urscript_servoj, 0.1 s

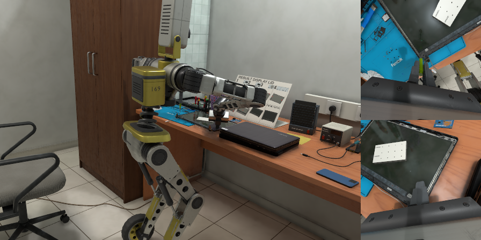R joints 77 25 -110 111 -145 44 59, 406 46 772, 37 51 -78, 79 -61 -2, 0. L joints 58 83 -62 130 -96 90 -167, 311 327 867, -1 2 -100, -55 -83 -2, 10. Torso joints 348. Base. Camera -671 -1324 1320, 49 82 -29, 86 -50 4
servoj([1.3422, 0.4333, -1.9164, 1.9399, -2.5332, 0.7755, 1.0305]) # right
rq_move(255) # right
servoj([1.0103, 1.4526, -1.0868, 2.2722, -1.6757, 1.5785, -2.9226]) # left
rq_move(231) # left
set_torso([0.348])
set_base([0.000, 0.000, 0.0000])

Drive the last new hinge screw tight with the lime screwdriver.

servoj([1.3405, 0.4301, -1.9182, 1.9338, -2.5306, 0.7736, 1.0292]) # right
servoj([1.0108, 1.4513, -1.0756, 2.2709, -1.6651, 1.5892, -2.7425]) # left
rq_move(255) # left
set_base([0.000, 0.000, 0.0002])
